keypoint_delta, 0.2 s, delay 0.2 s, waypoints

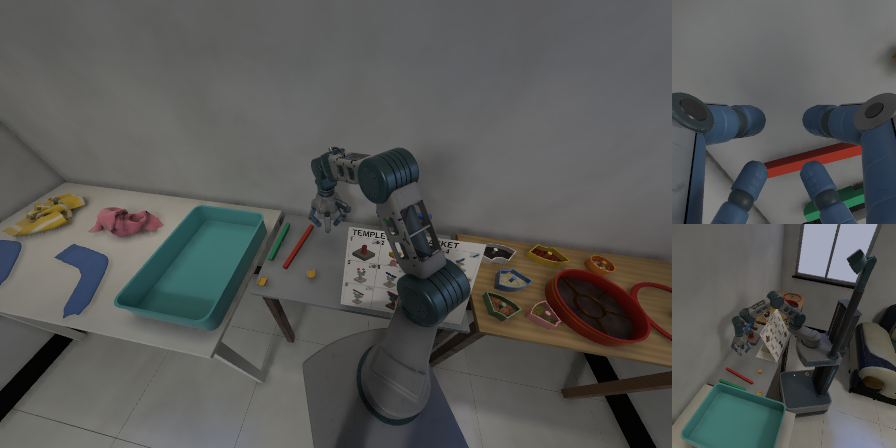R -34 664 605, 0 100 0, -100 0 -8, 45, tips 0 -32 157, 32 0 157, 0 32 157, -32 0 157. Base. Head -15 48. Camera 1552, 0 74 67, 100 0 0

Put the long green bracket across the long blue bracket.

R447521513504499478498499521t500500500i499500500m500499499r499500500 B500500500
